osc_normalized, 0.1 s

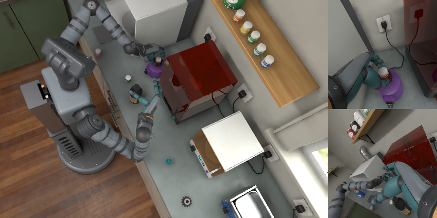R 328 -143 1238, -4 98 -21, 100 5 6, 96, tips 15 -12 123, 21 106 124, 4 106 125, -13 107 122, -28 104 102. L 539 71 979, 28 -30 -91, -94 -29 -19, 41, tips 15 -19 125, 23 -75 126, 7 -75 125, -10 -40 66, -22 -39 60. Camera 51 -564 2347, 26 25 -93, 88 -45 13

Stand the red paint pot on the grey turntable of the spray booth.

[0.000, 0.000, 0.000, 0.000, 0.000, 0.000, -1.00, 0.000, 0.000, 0.000, 0.000, 0.000, 0.000, 0.000, 0.000, 0.000, 0.000, 0.000, 0.000, 0.000, 0.000, 0.000, 0.000, 0.000, 0.000, 0.000, 0.000, 0.000, 0.44, -0.001, -0.035, -0.002, 0.000, 0.036, 0.001, 0.000, 0.035, -0.002, 0.000, 0.000, 0.000, 0.000, 0.000, 0.000]
